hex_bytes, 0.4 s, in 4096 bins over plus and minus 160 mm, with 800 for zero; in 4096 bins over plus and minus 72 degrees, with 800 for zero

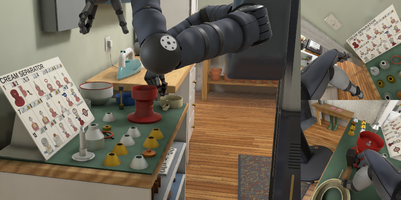R 56 422 1634, 35 93 -11, -34 1 -94, 30, tips 18 15 124, 18 75 125, 7 45 63, -10 43 56, -22 42 50. L -130 97 1090, 0 100 -1, 98 0 -19, 96, tips 15 12 123, 21 -106 124, 4 -106 125, -13 -107 122, -28 -104 102. Base. Camera 517, 0 27 96, 100 0 0

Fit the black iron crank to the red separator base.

53F70F8598319747B1D81800800800800800800800800800800800800800800800800800800800800800000800800800800800800800800800800800800800800800800800800
